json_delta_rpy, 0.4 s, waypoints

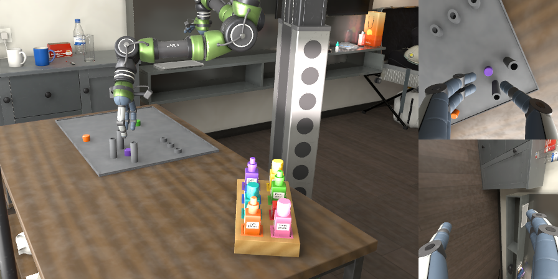R 225 -540 225, 26 -58 -77, 31 -71 63, 126, tips 0 -75 146, 12 74 147, -12 74 147. L 509 287 93, -2 -5 -100, 22 97 -5, 41, tips 0 30 145, 12 -29 146, -12 -29 147. Base. Camera 431 1627 574, -12 -92 -36, -99 12 2

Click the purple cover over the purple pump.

{"right": {"position": {"x": -0.4, "y": 0.5, "z": 0.3}}, "left": {"position": {"x": 0.7, "y": 0.8, "z": -42.1}, "rotation": {"roll": -0.5, "pitch": -0.4, "yaw": -4.0}, "thumb": {"thumb_x": 0.0, "thumb_y": -0.6, "thumb_z": 0.1}, "index": {"index_x": 0.0, "index_y": -0.1, "index_z": -0.1}, "middle": {"middle_x": 0.0, "middle_y": 0.2, "middle_z": 0.0}}, "base": {"forward": -0.1, "left": 0.0, "turn_left": 0.0}}
